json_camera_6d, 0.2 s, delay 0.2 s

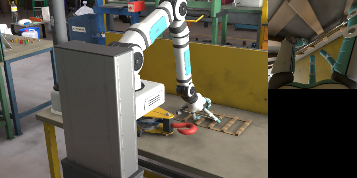R 353 116 1907, 45 46 77, 41 -87 28, 51, tips 0 -33 146, 113 -37 128, 20 27 146, -20 27 147, -113 -37 129. Base. Camera 833, -4 -93 -35
{"arm": {"position": [0.353, 0.116, 1.907], "rotation": [-0.796, -0.186, 0.576, 0.408, -0.868, 0.283], "gripper": 0.051, "thumb": [0.000, -0.033, 0.146], "index": [0.113, -0.037, 0.128], "middle": [0.020, 0.027, 0.146], "ring": [-0.020, 0.027, 0.147], "little": [-0.113, -0.037, 0.129]}, "base": [0.000, 0.000, 0.000]}

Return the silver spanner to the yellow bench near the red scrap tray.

{"arm": {"position": [0.366, 0.084, 1.915], "rotation": [-0.796, -0.183, 0.577, 0.405, -0.870, 0.283], "gripper": 0.052, "thumb": [0.000, -0.035, 0.147], "index": [0.113, -0.037, 0.129], "middle": [0.020, 0.028, 0.146], "ring": [-0.020, 0.027, 0.147], "little": [-0.113, -0.037, 0.129]}, "base": [0.000, 0.000, 0.000]}
